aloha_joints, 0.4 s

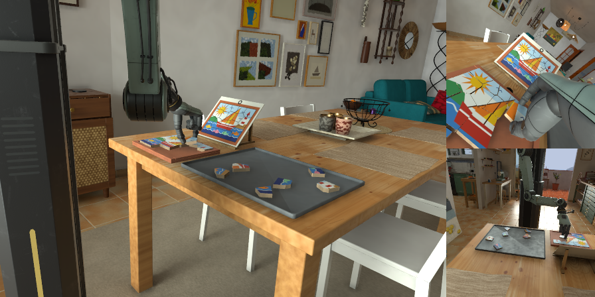R joints -75 9 87 -36 -66 54, 322 518 56, 16 8 -98, 88 44 17, 25, tips 19 26 149, 20 85 150, 8 54 75, -13 52 67. Torso joints 698. Base. Camera -23 -691 371, 36 89 -27, 93 -36 5
[-1.305, 0.158, 1.526, -0.631, -1.155, 0.945, 0.22, 0.019, 0.026, 0.149, 0.020, 0.085, 0.150, 0.008, 0.054, 0.075, -0.013, 0.052, 0.067, 0.698, 0.000, 0.000, 0.000]

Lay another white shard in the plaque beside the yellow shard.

[-1.307, 0.154, 1.514, -0.636, -1.144, 0.957, 0.08, 0.020, 0.037, 0.147, 0.021, 0.075, 0.148, 0.008, 0.053, 0.076, -0.013, 0.052, 0.067, 0.698, 0.000, 0.000, 0.000]
